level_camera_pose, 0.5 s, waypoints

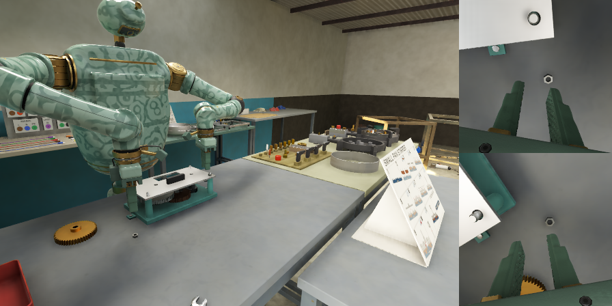R -257 314 618, 0 100 -1, 47 -1 -88, 27. L -93 322 981, 0 100 -1, -43 1 90, 26. Base. Camera 399, 0 26 96, 100 -1 0
R436579404500600499547499412027 L477580495500600499457501590026 B500500500

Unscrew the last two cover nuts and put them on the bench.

R428567421500600499443499418027 L480569480500600500558500582026
